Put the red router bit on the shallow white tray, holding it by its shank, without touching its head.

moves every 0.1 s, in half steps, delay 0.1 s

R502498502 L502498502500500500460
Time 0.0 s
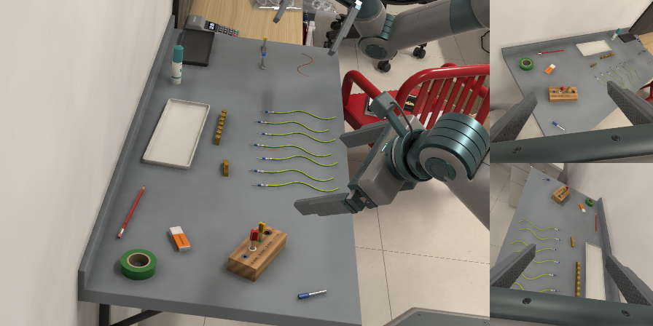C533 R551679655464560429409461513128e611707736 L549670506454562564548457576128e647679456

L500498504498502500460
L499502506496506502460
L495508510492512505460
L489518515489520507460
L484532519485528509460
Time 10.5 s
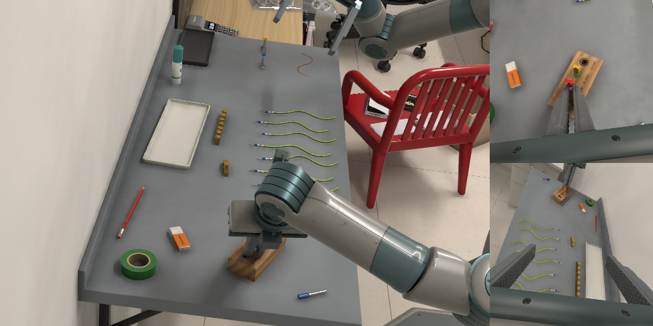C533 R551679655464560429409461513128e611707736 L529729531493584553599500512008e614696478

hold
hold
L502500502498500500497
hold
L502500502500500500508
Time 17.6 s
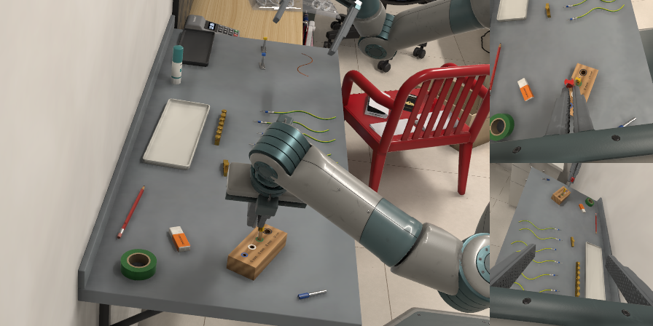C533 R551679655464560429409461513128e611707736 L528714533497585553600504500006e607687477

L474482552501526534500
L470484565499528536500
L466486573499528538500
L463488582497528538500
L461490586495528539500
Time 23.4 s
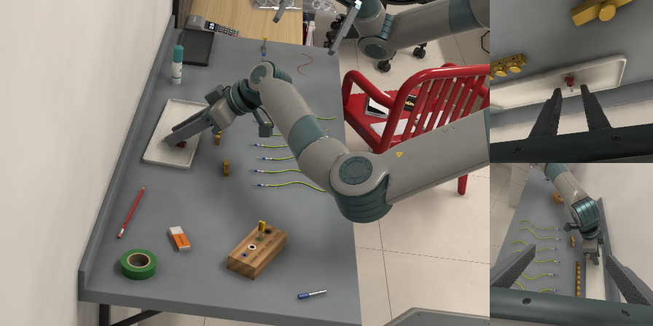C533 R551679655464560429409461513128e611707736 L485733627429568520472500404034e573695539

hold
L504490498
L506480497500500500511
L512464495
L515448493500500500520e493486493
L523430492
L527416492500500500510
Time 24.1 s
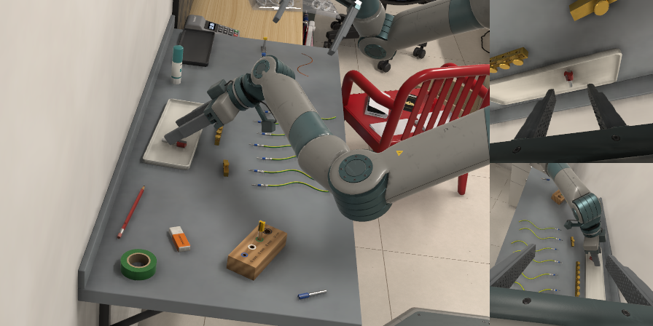C533 R551679655464560429409461513128e611707736 L487727626429568520472500404060e572692537

L527410492
L527412490
L523424492
L520440494
L512464497
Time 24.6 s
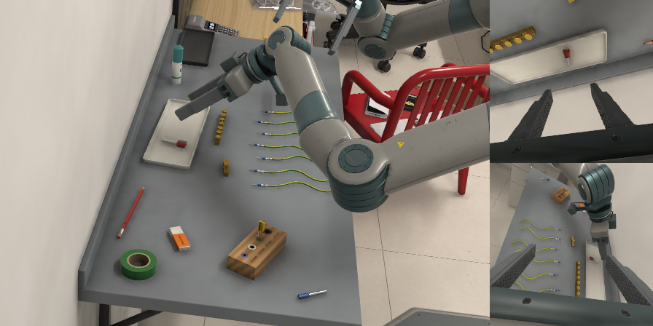C533 R551679655464560429409461513128e611707736 L492710624429568520472500404070e569685534

L506482497
hold
hold
hold
hold
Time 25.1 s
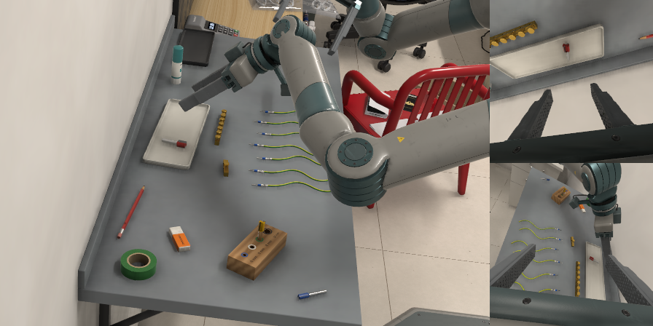C533 R551679655464560429409461513128e611707736 L493707624429568520472500404070e569683534

hold
hold
hold
hold
hold
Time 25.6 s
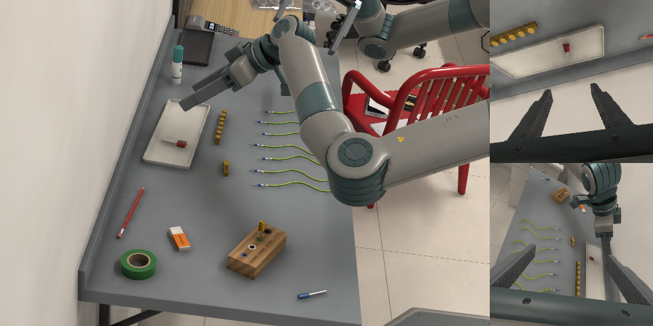C533 R551679655464560429409461513128e611707736 L493707624429568520472500404070e569683534

hold
hold
hold
hold
hold
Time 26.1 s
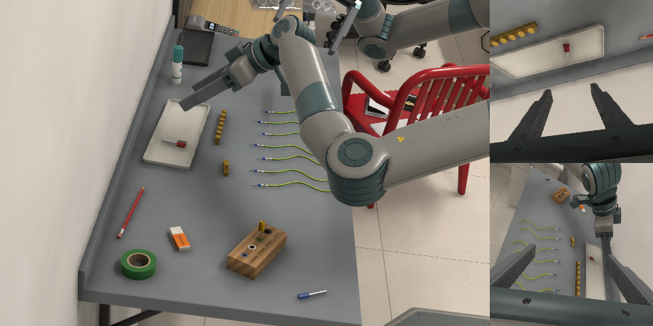C533 R551679655464560429409461513128e611707736 L493707624429568520472500404070e569683534

done
